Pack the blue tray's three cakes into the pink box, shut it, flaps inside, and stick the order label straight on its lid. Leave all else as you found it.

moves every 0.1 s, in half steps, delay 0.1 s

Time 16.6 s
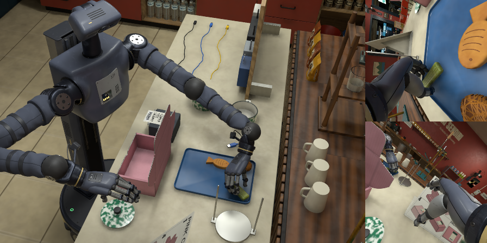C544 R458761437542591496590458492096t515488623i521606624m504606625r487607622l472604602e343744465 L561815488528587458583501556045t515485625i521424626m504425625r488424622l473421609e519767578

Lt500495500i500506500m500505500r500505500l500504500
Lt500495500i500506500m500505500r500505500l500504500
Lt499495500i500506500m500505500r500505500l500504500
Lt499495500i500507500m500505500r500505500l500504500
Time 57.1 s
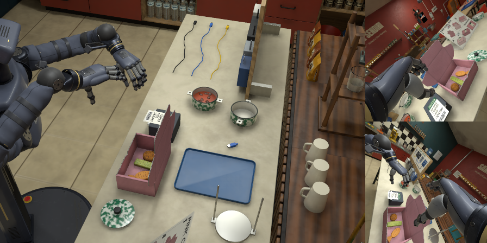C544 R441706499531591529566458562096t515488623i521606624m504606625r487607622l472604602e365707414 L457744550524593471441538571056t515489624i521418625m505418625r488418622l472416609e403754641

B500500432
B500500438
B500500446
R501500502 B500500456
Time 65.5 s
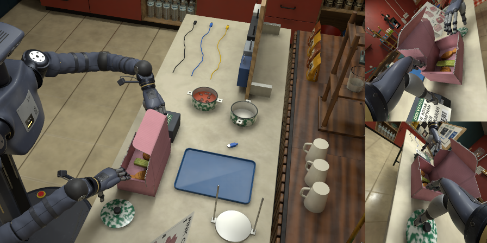C544 R443801476518596522556471578096t515488623i521600626m504604626r487607622l472604602e359781403 L476789549509597477465524590096t515512623i522396625m504393625r487393622l472397603e416776637

Rm502487502
hold
Rm502488502 Li500498499
L497500503500504500500i500499500
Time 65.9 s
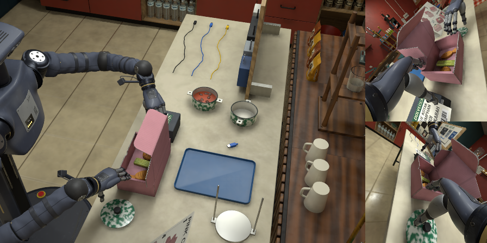C544 R443801476518596522556471577096t515488623i521599626m504604626r487607622l472604602e359781403 L476789549509597477465524590096t515512623i522392623m504393625r487393622l472397603e416776637

Rm501489501 L485498517500512500500
L468502526500520500500
Rm501490501 L450514532499528502500i500501500
R497512497 L444530528501530502500i499502501e469506531
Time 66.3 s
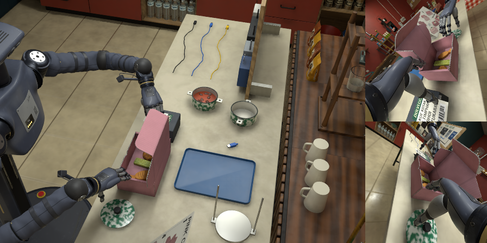C544 R443801476518596523556471577096t515488623i521599626m504604626r487607622l472604602e359781403 L472788552508597476473525593096t515512623i522391623m504393625r487393622l472397603e414777640

R499488498 L463546513502520501500
R509468482495502505500m501491502 L483552501500510500500i499501501
R537462442500510500500i500497501m500498501 L492544498
R561466409505516495500i500509498m499508499 L498530499
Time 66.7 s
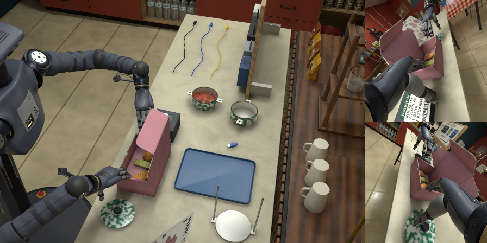C544 R443799476515597521557474578093t515488623i521594627m505596627r487607622l472604602e361780403 L463796556504597476487524596096t515512623i521393624m504393625r487393622l472397603e408780644

R573470396506516493500i500512497m499510498 L499526504
R579474404508518494500i500510497 L500524506
R588476429508520492500m500504499 L501522504m500503501
R585480463506518493500 L501520502505500504500m500505502
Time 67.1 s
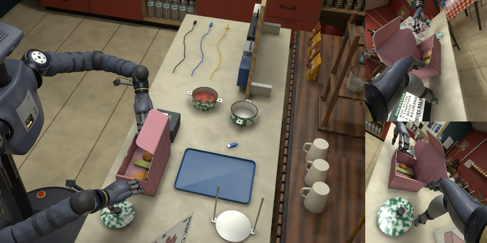C544 R458790454522595523565468568096t515488623i521604625m504605626r487607622l472604602e363778403 L463801556505596474488526596096t515512623i521394624m504390624r487393622l472397603e406782645

R561486505504512495500 L502518501m500506502
R531492529501508496500 Lm500507503
R504496532 Li500502501m499508503
R483500524 Lm499509503
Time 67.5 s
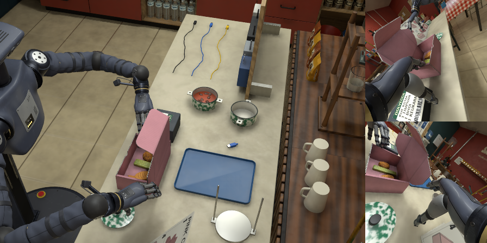C544 R472786452528593524570463561096t515488623i521605624m504606625r487607622l472604602e372780407 L463801557505596473488527595096t515512623i521393624m505389624r487393622l472397603e406782645

R467504520 Lm499510503
R459504522 Li500503501m499511503
R459504528i501501500
R465504538i502501500 Lm499511503
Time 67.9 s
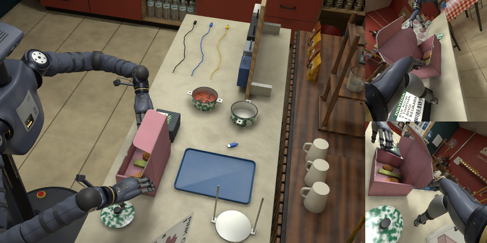C544 R466786456529593524571463560096t515488623i520605624m504606625r487607622l472604602e366780404 L463801556505596473488528595096t515512623i521393624m504390624r487393622l472397603e406782645

R471508544
R479512546 Li501502501m499512503
R488516551
R498516553i502502499 Lm499513502
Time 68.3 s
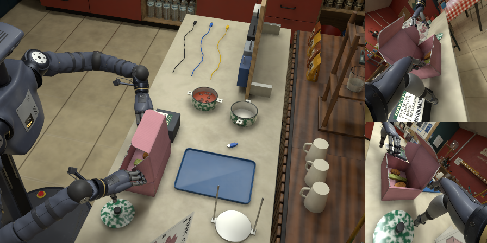C544 R458788465529593524571462560096t515488623i520605625m504606625r487607622l472604602e363779403 L463801556505596473488528595096t515512623i521394624m504391625r487393622l472397603e406782645

R507514550 Li500503501m500513502
R512512541 Lm500514502
R508508523i502505498
Lm499514503
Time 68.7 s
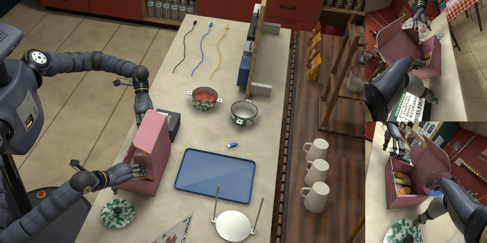C544 R458790476529593524571462560096t515488623i521602625m504606625r487607622l472604602e367783406 L463801556505596472488528595096t515512623i521395624m504392625r487393622l472397603e406782645

Ri502507497 Lm499514503
Ri502508497 Li500501501m500515503
hold
Ri501507497
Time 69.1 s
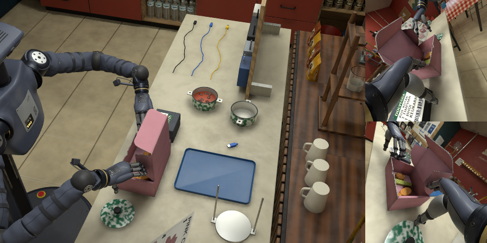C544 R458791476529593524571462560096t515488623i522603625m504606625r487607622l472604602e368784407 L463801556505596472488528595096t515512623i521395624m504392625r487393622l472397603e406782645

Ri501506498
Rt500502500i500502499m500498500r500498500l500499501 Lt500499501i500503501m500514502r501502500l500502501
R501496482t500505501i499496501m500495500r500495500l500497502 Lt500496502i500505501m500509501r501505500l500503502
R500490456500498500500t500506501i499495501m500495500r500495500 Lt500495501m500507500
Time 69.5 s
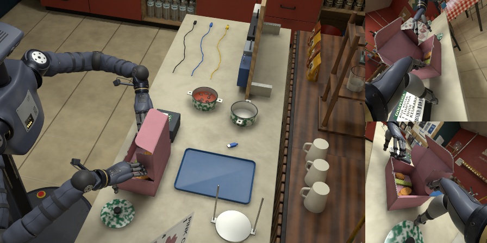C544 R458791476529593524571462560096t515488623i522606624m504606625r487606622l472604602e368784407 L463801556505596472488528595096t515512623i521396625m504393625r487394622l472398603e406782645

R508486436t500505501i499500500m500499500r500496500l500497502 Lt500495501r500504500
R521484425t500509502i500501500m500499501 L499518502i500504500
R538460440508488500500t500513502i500498500m500498500 L499502502m500508501
R552426469519474497500t500514502i500495501m500496500 L499478502t500498500i501500500m500503501
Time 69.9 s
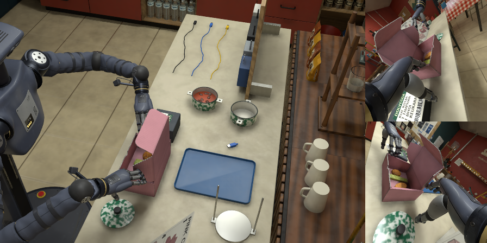C544 R459787463529593525570462561090t515496625i521599626m504602625r488601622l472600605e363780403 L463801556504596473488528595096t515506624i521397625m504393624r488399622l472400605e406782645

R555406505529462493500t500494499i500501499m500498500 L499442498499502504500t500493501i500501500m500503501
R548404536533458493500 L495404495488506505500t500493501i500499500
R531428552529464493500 L505388497480508505500
R515462556522472494500 L528388504475508508500t500505499i500498499m500503500
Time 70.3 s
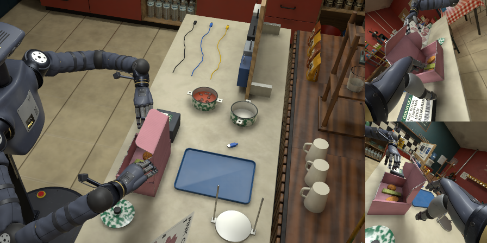C544 R470769464522584549551447567085t515498625i521598626m504599626r488600622l472600605e382781412 L462789555501595470489530595085t515501625i521403627m504398625r488400622l472400605e409778644

R506486537513484497500 L560406508473510509500t500502500i500497499m500501500e544476460
R504496516 L592428511473510507500t500506499i500495499m500501500e553476442
L600450491473510507500t500501500e561476422
L594464462474508505500t500496501i500498500m500502500
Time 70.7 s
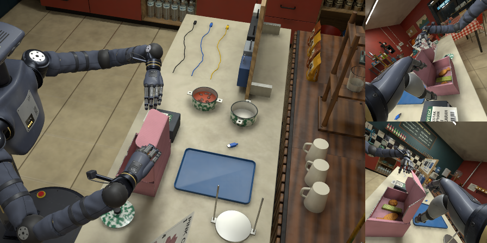C544 R472763472517578561540438568089t515495625i521599626m504599626r488600622l472600605e391782418 L471769556494589454493545589087t515503625i521402627m504400625r488400622l472400605e419773635

L569482447480506505500t500502500i500499500m500501500
L538500446487504503500i500501500
L516508465494502500500
L506504487
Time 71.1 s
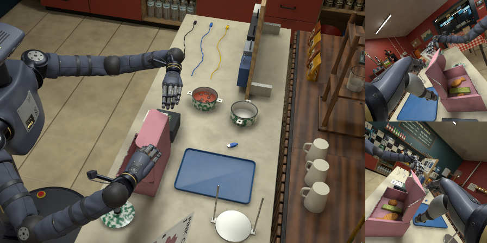C544 R472763472517578561541438567090t515495625i521599626m504599626r488600622l472600605e391782418 L489762547487579440496560580089t515504625i521398625m504401625r488400622l472400605e429769617

Li500502500
hold
L500502500
hold
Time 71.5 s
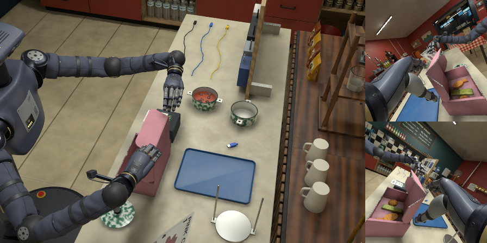C544 R472763473517578561541438567090t515495625i521599626m504599626r488600622l472600605e391782418 L490763544487578439496561579090t515506625i521401625m504401625r488400622l472400605e430769615

hold
L500502500498500499500
hold
hold
hold
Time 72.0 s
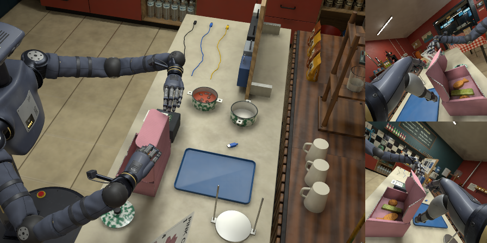C544 R472763473517578561541438567090t515495625i521599626m504599626r488600622l472600605e391782418 L490763544487577438496562578090t515506625i521401625m504401625r488400622l472400605e430770615

R504504522 L493502479
R509508544e509504511 L487506459
R511512557e513506514 L482512445
R510512561 L483512441
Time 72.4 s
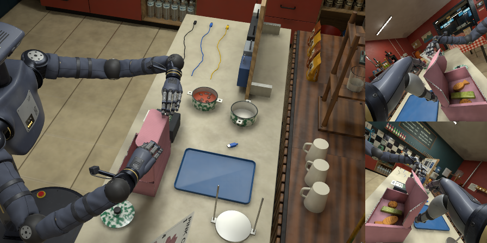C544 R474764479517578561541439567090t515495625i521599626m504599626r488600622l472600605e392782420 L488764538487578438496562578090t515506625i521401625m504401625r488400622l472400605e430771614

R509512557501500498500 L484514446
R508514546 L486514454
R503520534501500498500 L486518467
R497522526499500496500 L485524479499500496500i500501500r500502500l500501501
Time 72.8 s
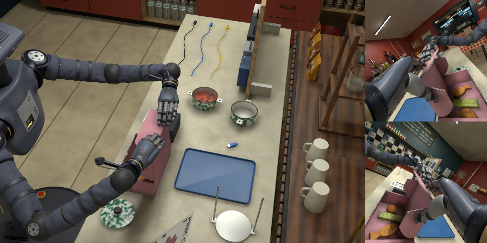C544 R475767490517578561540438568092t515493624i521599625m504599626r488600622l472600605e395785424 L485767527487578438496562579092t515508624i521400625m504401625r488400622l472400605e430774610

R478522519497500487500 L472524494496500484500t500493502i500504501m500502500r500506500l500505502e482530526
R460522516494500476500t500502500 L459522505494500476500e471538546
R453524514493500471500t500503500 L452524509493500473500i500505501
R453526514493500473500 L452528509493500473500m500502500
